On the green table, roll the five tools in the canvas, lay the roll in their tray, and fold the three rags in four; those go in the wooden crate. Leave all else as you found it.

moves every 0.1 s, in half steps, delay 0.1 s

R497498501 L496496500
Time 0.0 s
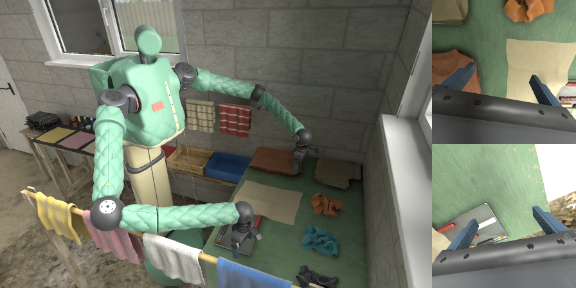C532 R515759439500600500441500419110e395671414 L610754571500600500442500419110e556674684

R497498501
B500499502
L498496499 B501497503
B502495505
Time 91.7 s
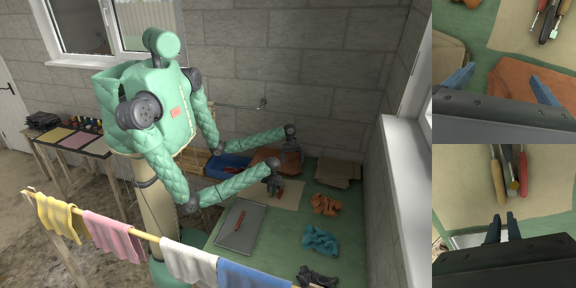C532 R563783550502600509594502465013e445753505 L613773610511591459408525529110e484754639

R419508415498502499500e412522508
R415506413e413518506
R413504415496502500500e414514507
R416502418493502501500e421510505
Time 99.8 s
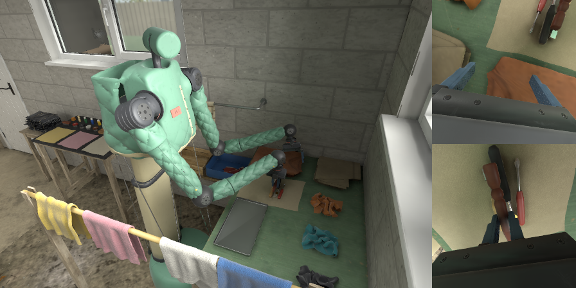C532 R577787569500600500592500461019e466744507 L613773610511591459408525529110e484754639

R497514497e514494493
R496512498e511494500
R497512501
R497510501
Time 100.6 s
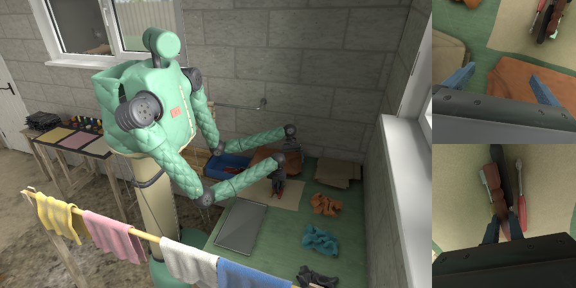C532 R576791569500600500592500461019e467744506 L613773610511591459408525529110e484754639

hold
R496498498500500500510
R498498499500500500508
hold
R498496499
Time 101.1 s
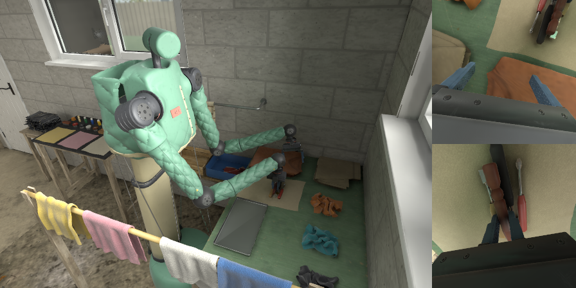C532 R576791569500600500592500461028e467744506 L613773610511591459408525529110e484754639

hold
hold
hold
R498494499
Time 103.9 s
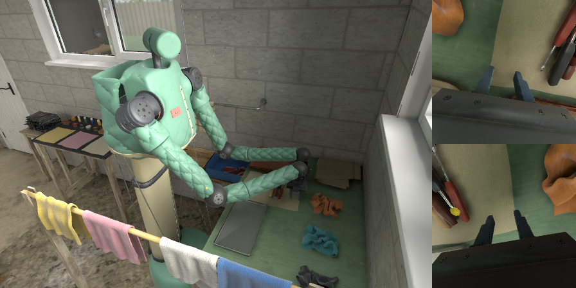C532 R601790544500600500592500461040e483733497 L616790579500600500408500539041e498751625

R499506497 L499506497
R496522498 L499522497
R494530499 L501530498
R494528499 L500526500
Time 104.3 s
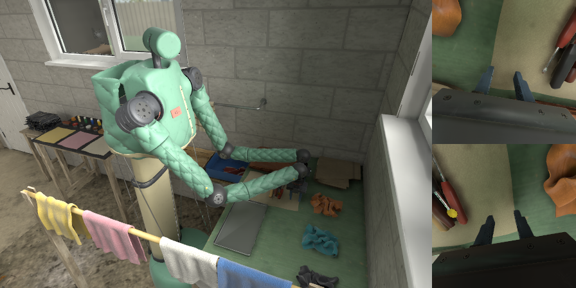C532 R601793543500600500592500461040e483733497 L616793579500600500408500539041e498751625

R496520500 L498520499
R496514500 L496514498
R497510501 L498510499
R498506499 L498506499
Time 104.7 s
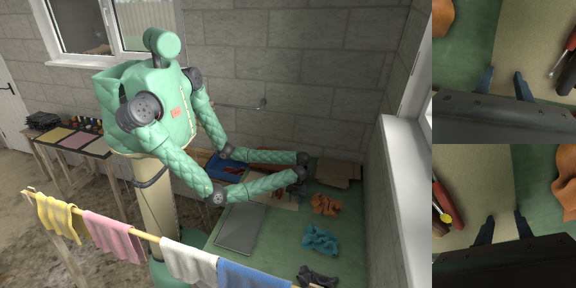C532 R600798544500600500592500461040e482734498 L616798579500600500408500539041e498751625

R498502499
hold
L498502499
hold
hold
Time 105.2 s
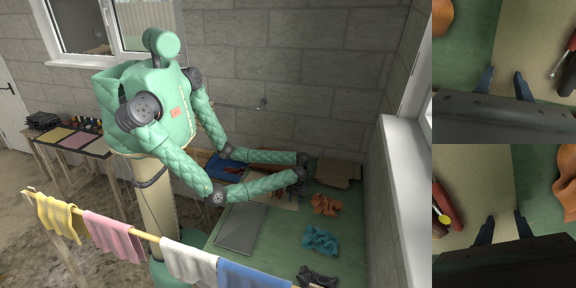C532 R601798544500600500592500461040e482734499 L616798579500600500408500539041e498751625

R498500499500500500497 L498502499500500500497
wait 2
R496500498500500500497 L496502500500500500497
L496502500
R496500498500500500497 L496502500500500500497
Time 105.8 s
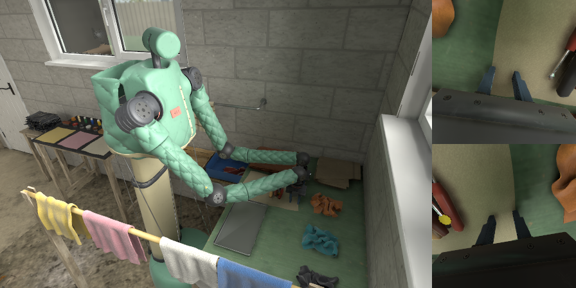C532 R601798544500600500592500461035e482734499 L617798579500600500408500539035e498751625

hold
R496500498500500500497 L496502498500500500497
hold
R496500498500500500497 L498502499500500500497
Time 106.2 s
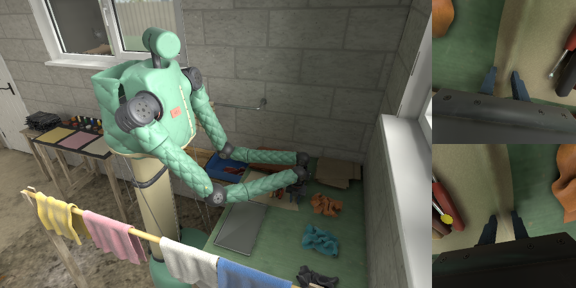C532 R601798544500600500592500461029e482734498 L616798579500600500408500539030e498751625

hold
R498500499500500500497 L496502500500500500497
hold
R496500498500500500497 L496502500500500500497
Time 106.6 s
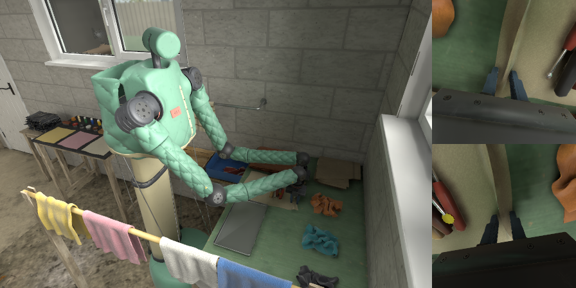C532 R601798544500600500592500461023e482734499 L616798579500600500408500539024e498751625

hold
R496500498500500500497 L498502499502500501497
hold
R496500498500500500497 L497502501500500500497
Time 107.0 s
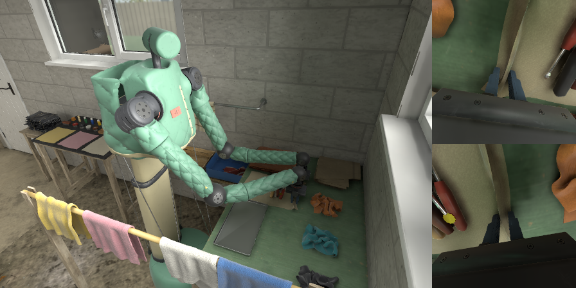C532 R601798544500600500592500461018e482734498 L617798579500600500408500539018e498751625

L496502500
R496500500500500500497 L496502500500500500497
hold
R498500499500500500497 L496502500500500500497
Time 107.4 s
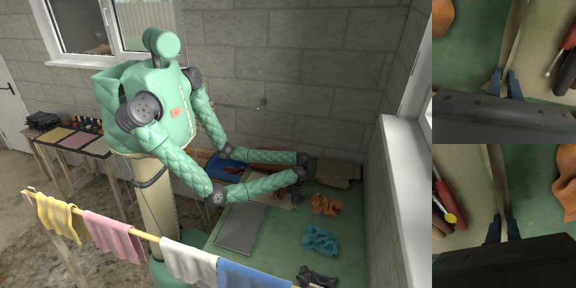C532 R601798544500600500592500461012e482734498 L616798579500600500408500539013e498751625

hold
R496500498500500500497 L496502500500500500497
hold
R496504498 L498502499
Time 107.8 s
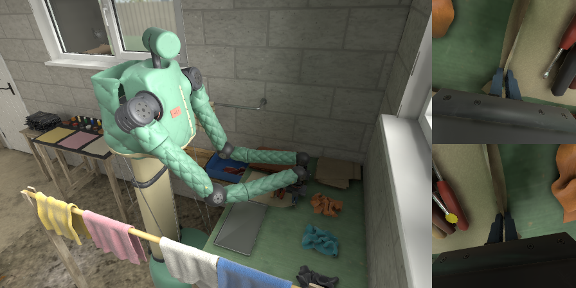C532 R601798544500600500592500461005e482734499 L616798579501600500408501539008e498751625

hold
hold
R496502498500500500505 L497500501502500501497
R494494499 L496490500
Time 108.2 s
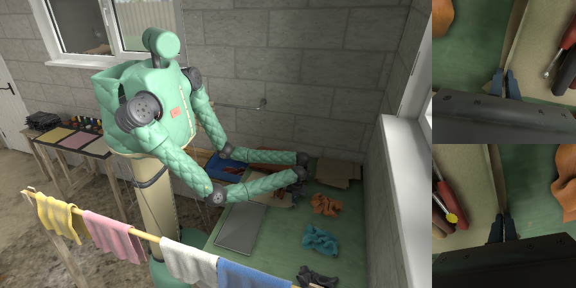C532 R601798544501600500592499461004e482734499 L616798579500600500408501539007e498751625

R492484499499500502505 L496480500
R491474501 L493472501
R491468501500500500505 L492468503e505498493
R488470502501500498505 L489468504499500497500
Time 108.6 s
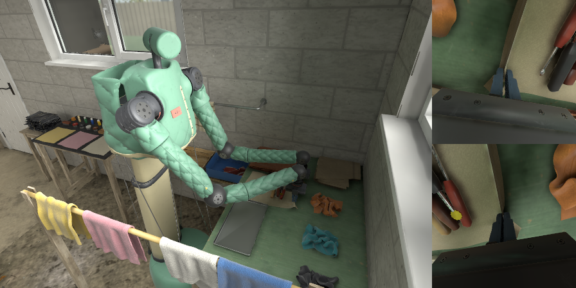C532 R600795544500600500592500461002e482734498 L616795579500600500408500539006e498751625

R487470501499500497500 L488468503497500497500
R486472503498500495500 L488470503498500495500
R485474504498500495500 L487474505
R485476504498500495500 L484478506500500496500
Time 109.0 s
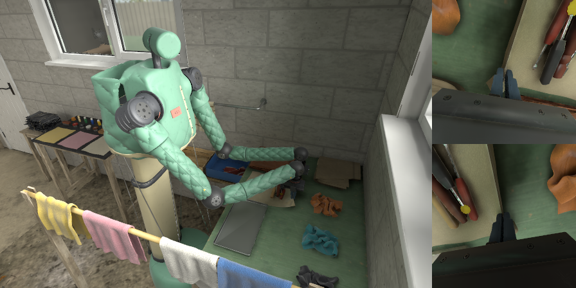C532 R597789545503600499592497461002e479736496 L613789580503600499408503539006e495752627

R485476504 L482478505498500495500
R481482505497500497500 L482480505498500495500
R481484505498500495500 L484482506498500495500
R481486505498500495500 L482486505498500495500
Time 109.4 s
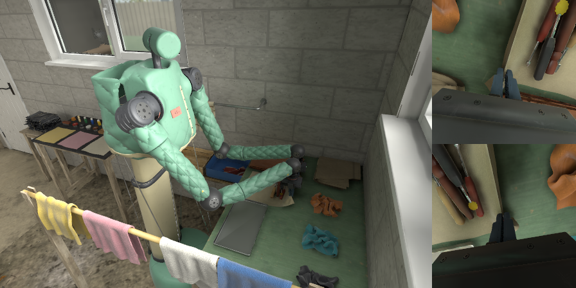C532 R595785546506600498592494461002e477737495 L611785581506600497408506539006e492753628

R483484504498500495500 L480486507498500495500
R482486505496500494500 L482486505498500495500
R480488507496500494500 L482488507498500495500
R480490507498500495500 L480490507498500495500
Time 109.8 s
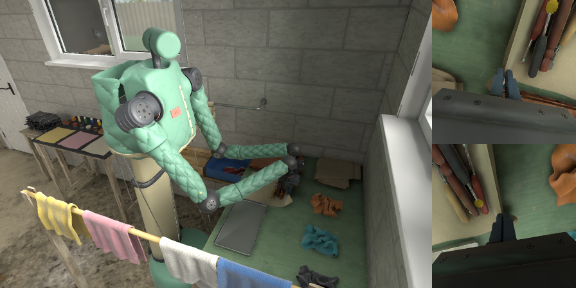C532 R591783548510599495592489461002e473740494 L607783583510599495408511539006e486755631

R480492507498500495500 L480492507499500493500
R481494505497500492500 L480494507497500492500e478506501
R479496504496500489500 L480494507496500489500
R479496504496500489500 L480494507496500489500
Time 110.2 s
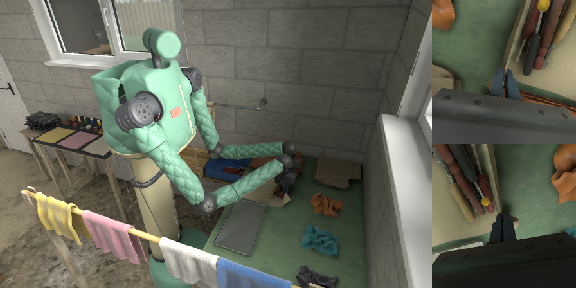C532 R587782549516599493591483462002e468742492 L603782584516599493409517538006e479756633

R477496508496500489500 L479496508498500490500
R479496508496500489500 L481496509496500489500
R480496507496500489500 L482496507496498489500
L488496503
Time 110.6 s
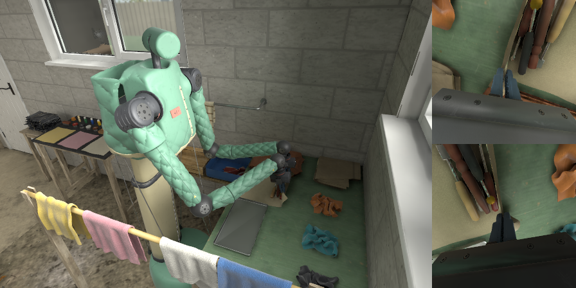C532 R584782551522597491589476462002e465744491 L600782586522597490411524538006e474757636

hold
hold
hold
L497496501
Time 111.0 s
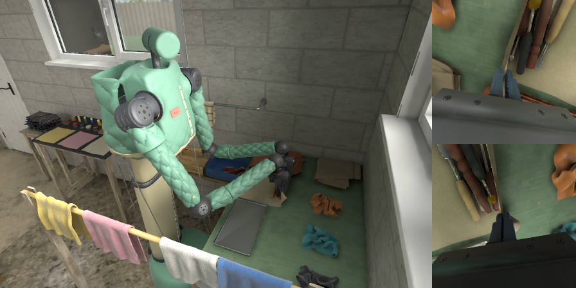C532 R583782551524597490589474462002e463745491 L599782586524597490411526537006e471757637

R496496500
R490496502496500494500 L490496502499500493500
R483498504495500487500 L485498504495500487500
R478500506493500482500 L480500507493500482500
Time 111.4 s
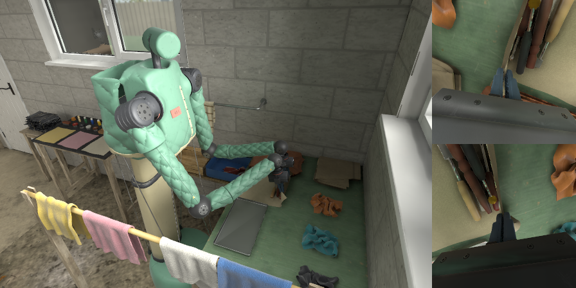C532 R582782552527595488588470463002e461746490 L598782587528595488412530537006e467758638

R478500506492500479500 L477500508492500479500e448504510
R479502504492500479500 L479502508492500479500e446502509
R480504507491500481500 L480504507492500479505e450500511
R482504505491500481500 L482504505493500480500e451500512
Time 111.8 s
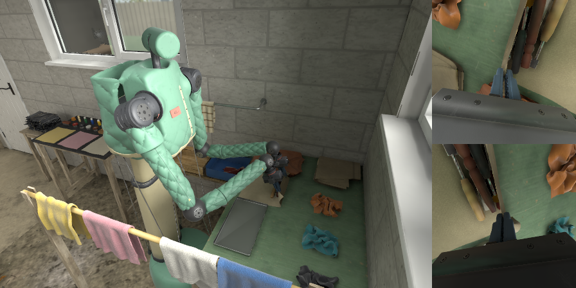C532 R578782553539590484583457465002e456747488 L594782588539590483417543535006e458758640

R482504505492500479500 L482506507493500480500e450500511
R481506505492500479500 L480506507492500479500e448498510
R478506506492500479500 L480504507490500478500e445496511
R480504507492500479500 L482506507492500479500e450494511
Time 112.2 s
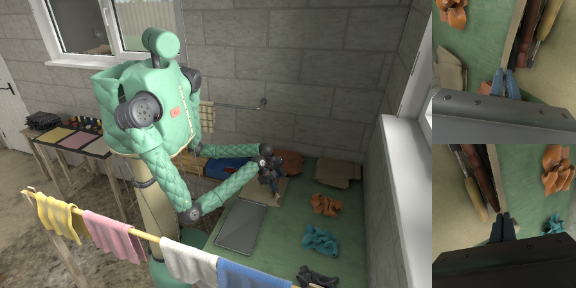C532 R575784555552583478576444468002e451749486 L590784590552583478424556532006e446758643

R480508507492500479500 L482508507492500479500e450494509
R483508504491500481500 L482506505493500480500
R483510504492500483500 L482508505493500482500
R485508504494500484500 L484508506494500484500
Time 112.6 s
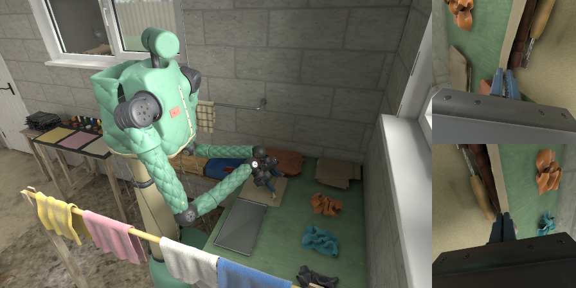C532 R571786556564572473566431472002e445751484 L587786591564572473434570528006e432756647

R485508504494500484500 L485508504493500486500
R486506503494500484500 L485508504494500484500
R484506502496500485500 L487506505494500484500
R488504502496500489500 L488504503496500489500
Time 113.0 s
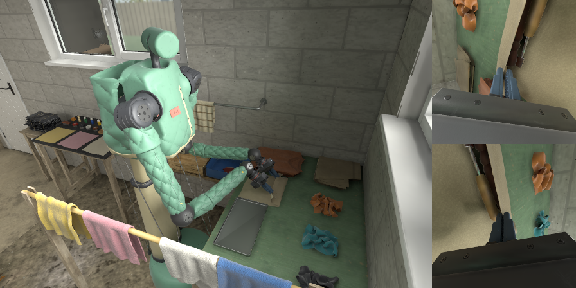C532 R569788557570564470560424475002e442752484 L584788592570564470441577525006e427755649

R493502501
hold
hold
hold
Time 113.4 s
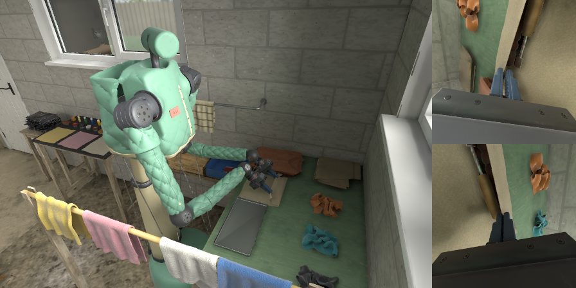C532 R568789558573562470557421476002e441752484 L584789593572562469443579524006e424754650

R491500501 L492500503
R486502503 L485502504
R486502503 L482502505
R488502502 L484502506e490500493
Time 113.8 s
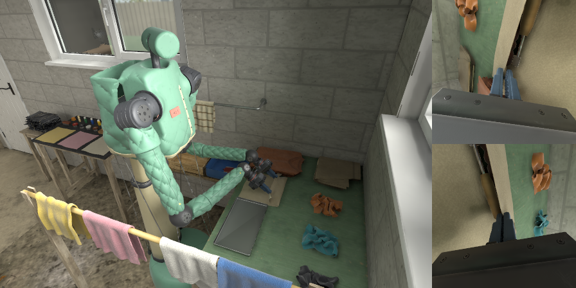C532 R566790558573562470557421476002e439753484 L581790593572562469443579524006e422754651

R488504502 L487504505e490500493
R488504502 L488504503e494500499
R488504502 L488504503e497498503
R489504504501500503500 L487506505502500501500e497500501
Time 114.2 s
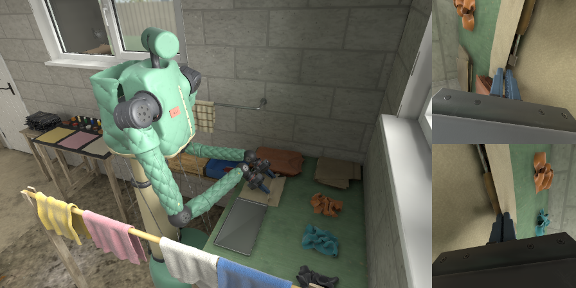C532 R565791559573562470557421476002e438753484 L579791594572562469443579524006e420753650

R489506504 L489506506503500503500
R488506502501500503500 L489506504
R488508502501500503500 L490506502501498503500
R491508501 L491508501501498503500
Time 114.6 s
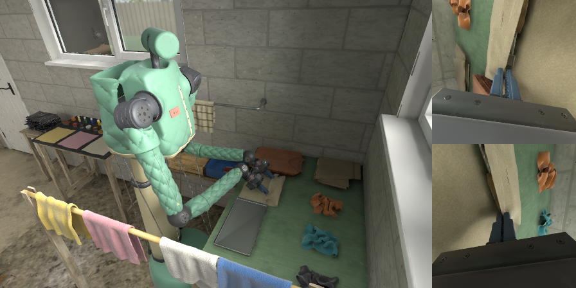C532 R563793560571563470559423476002e437754484 L577793595571564470441577525006e418753650

R494504499501500503500
hold
hold
R498498499 L497498501
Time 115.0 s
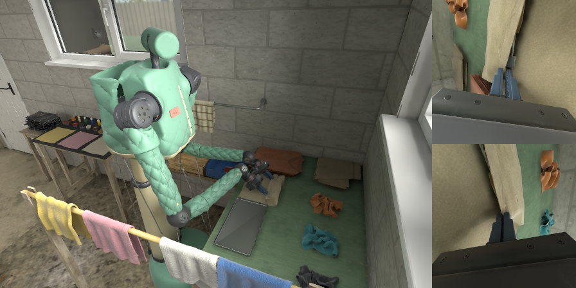C532 R562794560571564471560424476002e437754485 L577794595571564470441577525006e418753650

hold
R498498499500502500516 L497496501500500500512
R496496498
R496494500 L497492501
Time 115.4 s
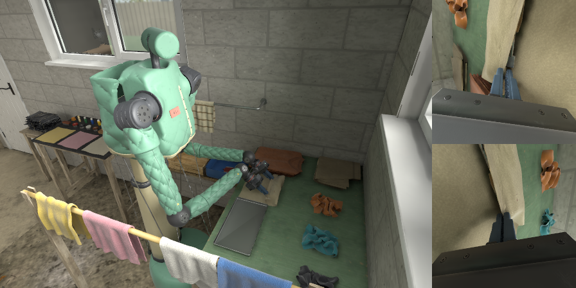C532 R562794560570565470560424475013e437754485 L577794596571564470441577525013e418753650

R494492499 L496492500
R493492501 L494492499
R490490502 L491490501
R489488504502500501500 L488488503501500503500
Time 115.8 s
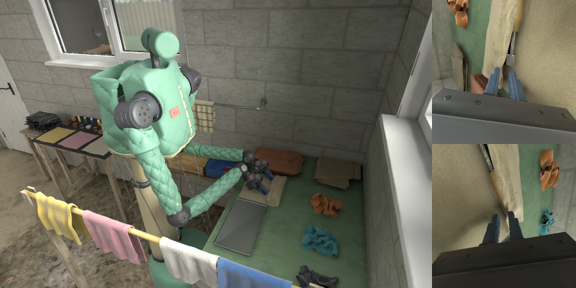C532 R561793560570565470560424475018e436754485 L576793596571564470441577525018e417753651

R485486504 L484486506
R482486505501500503500 L482484507501500503500
R477482508501500503500 L477482508501500503500
R477480508501500503500 L475480507503500503500
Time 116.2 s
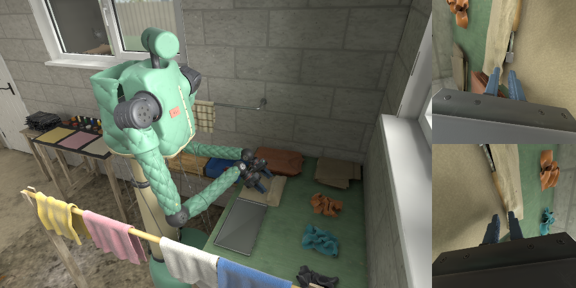C532 R558791561569566471561425474018e435755485 L573791597569566471439575525018e416752652

R482486505 L482486505
L491492501
hold
hold
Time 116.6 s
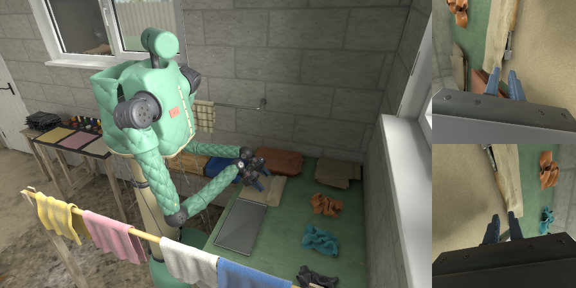C532 R556789563569567471561425474018e433755485 L570789598569567472438574526018e413751653

R500486504506500511540 L500486496504500511540
R503474508510500522540 L498476490508500521540e538512488
R509468510512500527540 L500470489510500526540e553516484
R511476505510500526540 L502476490512500527540e559518484
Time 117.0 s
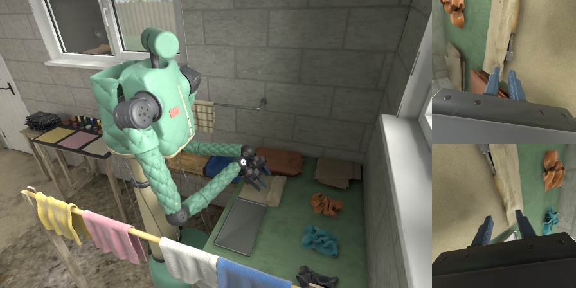C532 R557785564560576475570435470064e436754488 L571785597560576475430565529018e419753651

R512480503510500526540 L507478490512500527540e569518486
R511484500510500526525 L507484490510500528540e574516486
R511488496513500530500 L510488491511500531540e582516485
R511492494514500532500 L512494492514500532540e590514482
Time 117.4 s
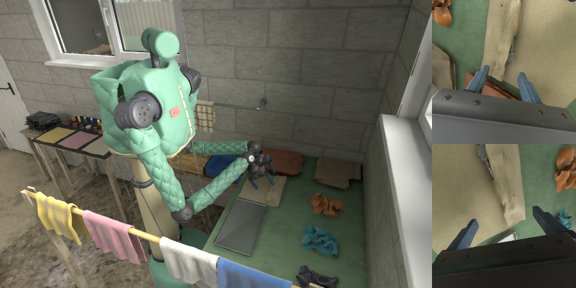C532 R560782564543588482581453466110e442753492 L573782595543588481418547534079e432756649

R517494490514500534500 L517494492514500532531e600512480
R522496490514500534500 L522494490514500534500e602510476
R525494487514500532500 L525494487514500534500e608506470
R528494486514500532500 L528494486514502534500e610502467
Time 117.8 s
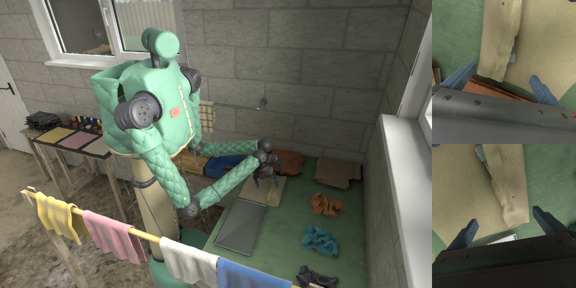C532 R564782562523597490589475462110e448752496 L577782594524597490411526537110e447758645

R530494485514500532500 L530494485514500532500
R530496485513500532500 L530494485513500530500
R519496491507500520500 L520494489508500521500
hold
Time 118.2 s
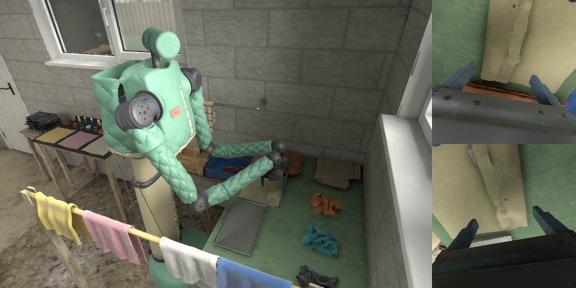C532 R571782559501600500592499461110e459748501 L584782591502600499408502539110e467758639

hold
R494494498501500498500
hold
hold
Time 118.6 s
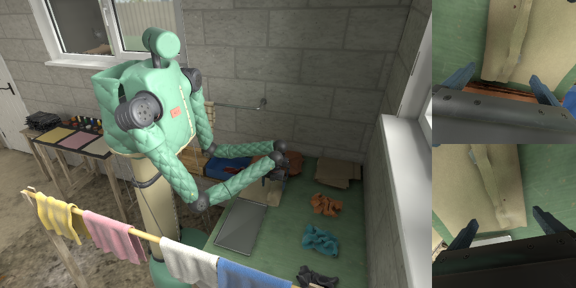C532 R571781560500600500592500461110e460747501 L583781591500600500408500539110e470757638

hold
R501498498 L503498499
L500498500
hold
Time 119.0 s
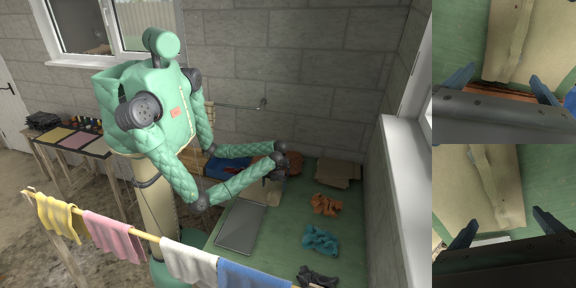C532 R571782559500600500592500461110e461747501 L584782590500600500408500539110e471757638

hold
R496498498
R499506497 L498504495
R502520496 L498520490
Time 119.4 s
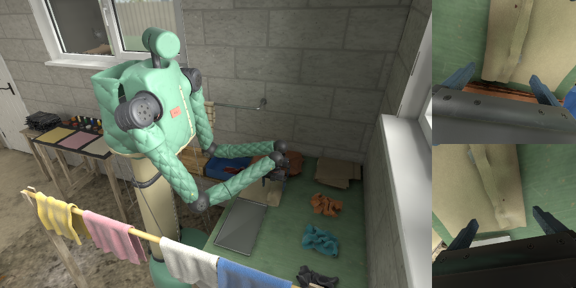C532 R571782559500600500592500461110e460747501 L584782590500600500408500539110e471757638

R502530496 L498530488
R501534498 L498532488
R501532498 L498530490
R501528498 L499528493e502502490
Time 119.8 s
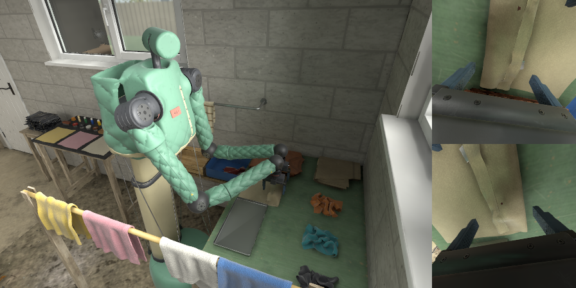C532 R572789559500600500592500461110e460747501 L584789588499600500408500539110e470757637

R498526499 L497526497e502502490
R498526499 L497526497e501500492
R498524499 L498524499e504498495
R498522499 L498522499
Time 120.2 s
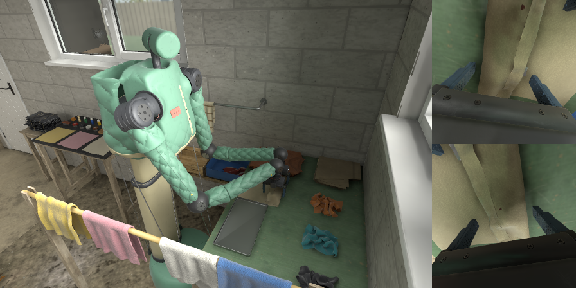C532 R572795559500600500592500461110e460747502 L584795588500600500408500539110e469758636

R498516499 L497516501
L498506499
hold
R496496498
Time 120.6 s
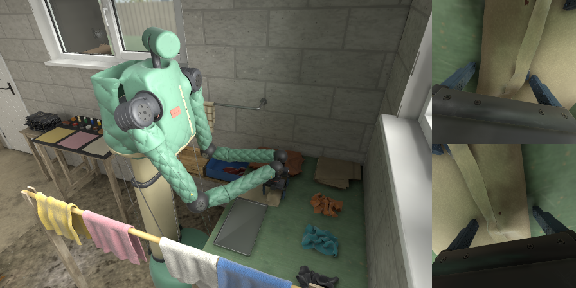C532 R572798559500600500592500461110e459747502 L584798588500600500408500539110e468758636

hold
hold
hold
R497496501 L496496500
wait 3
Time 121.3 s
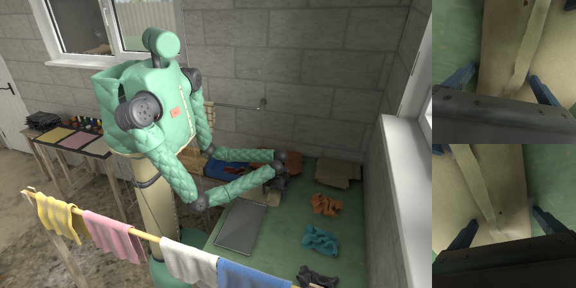C532 R572798559500600500592500461110e459748502 L584798588500600500408500539110e468758636

R496496498500500500497 L498496499500500500497
R496496498500500500497 L498496499500500500497
R498496499500500500497
L498496499501500498497
R497496501500500500497
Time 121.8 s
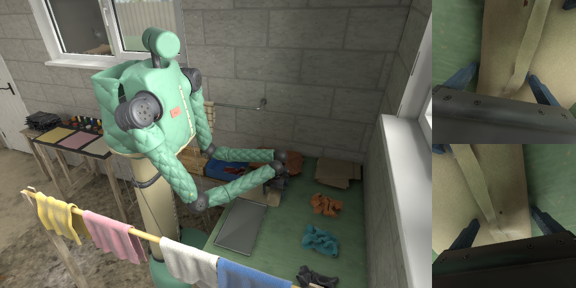C532 R572798559500600500592500461104e459748502 L584798588500600500408500539107e468758636

L496496498500500500497
R498498499500500500497
L498496499500500500497
R498496499501500498497
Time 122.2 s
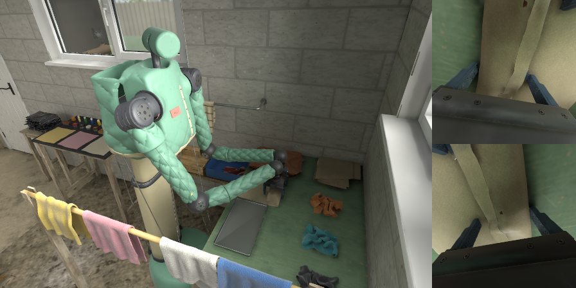C532 R572798559500600500592500461098e459747502 L584798588500600500408500539101e468758636

L498498499500500500497
R496498498500500500497
L497496501500500500497
R498496499500500500497 L497496501
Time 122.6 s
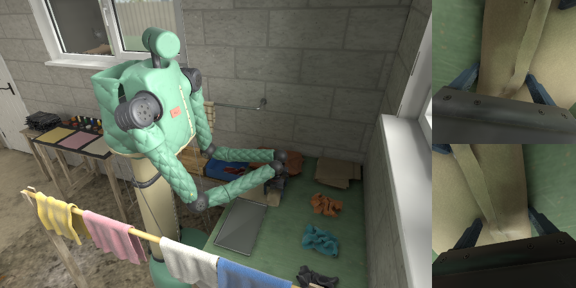C532 R572798559500600500592500461092e459748502 L584798588500600500408500539095e468758636

R498496499 L498496499501500498497
R498496499500500500497
L496496498500500500497
R498498499500500500497
